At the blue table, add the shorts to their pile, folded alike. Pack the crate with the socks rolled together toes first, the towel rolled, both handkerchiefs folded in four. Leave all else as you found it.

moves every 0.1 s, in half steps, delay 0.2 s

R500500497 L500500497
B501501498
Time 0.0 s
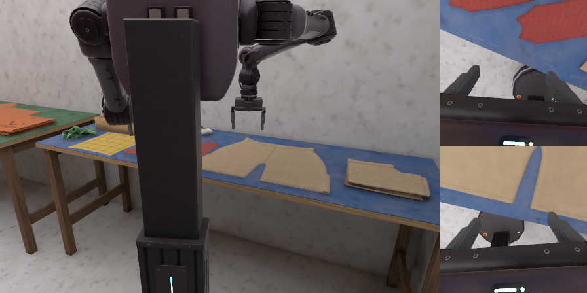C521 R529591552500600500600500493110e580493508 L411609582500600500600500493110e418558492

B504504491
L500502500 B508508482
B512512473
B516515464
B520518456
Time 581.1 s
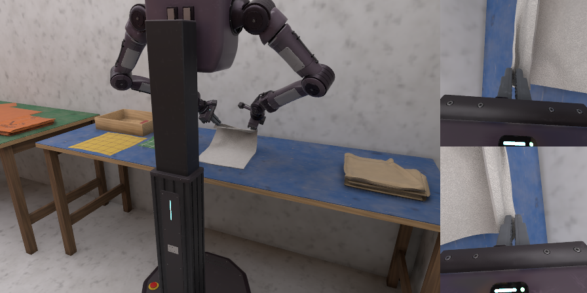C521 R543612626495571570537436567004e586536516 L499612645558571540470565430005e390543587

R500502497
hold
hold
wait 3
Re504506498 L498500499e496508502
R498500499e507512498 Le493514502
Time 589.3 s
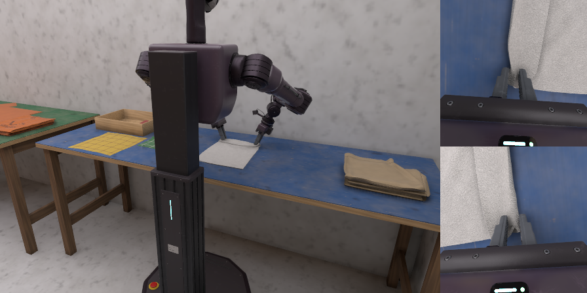C521 R550640642464593513547506588031e582564561 L506640661533592481461495408030e427564628

R500482497 L498480496
R497476497499500502500e505484507 L500476497499500502500e503476513
R493472499496500502500e504474514 L504474495495500503500e509466518
R492468504495500503500e502468523 L508468496493500502500e517464517
R492470504495500503500e499468523 L509468495493500502500e519468515
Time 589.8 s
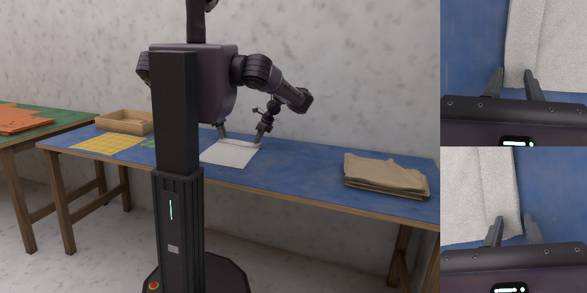C521 R549635641464592512547507588033e584560561 L506635660532593480461494408034e427560630

R493480502496500502500e497478516 L505478497
hold
hold
hold
hold
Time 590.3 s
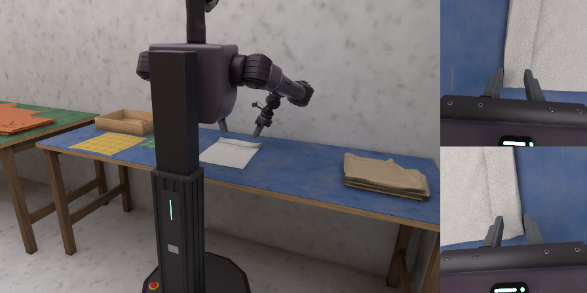C521 R548630642462592509547511588033e584556564 L507630660531592476461490408034e428556632

R495502496500498497505 L502504494503502503505
R488504495499496494515e499492504 L505504488505502504514e503494503
R482506493502496491500e499490507 L507506482506500505500e499492504
R481508492502496488524e498492506 L507508482508500506524e500494503
R479510493502494488500e494492511 L508510481509500508500e506494502
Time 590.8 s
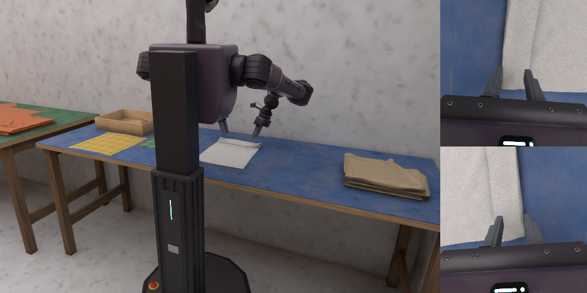C521 R546630642466594508546509589044e584555565 L508630658528594479461491408042e428555632

R481512495500494490509e491492514 L507512482509500508510e507496501
R484512494499494489500 L506512484509500508500e510498500
R487512494500494487509 L506512487509502508509
R491512495502494488500 L502512491508502506500
R495514496500496490500 L501514493508500506500
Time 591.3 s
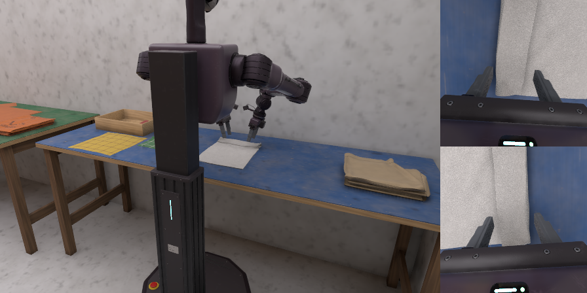C521 R541633640476597507541504591075e582554568 L510633654521597487461496408076e430554633

R497514497499498494500 L501516496
R498516499 L500516497
R500518497 L498516499
R500516497 L498516499
R500516497 L498518499
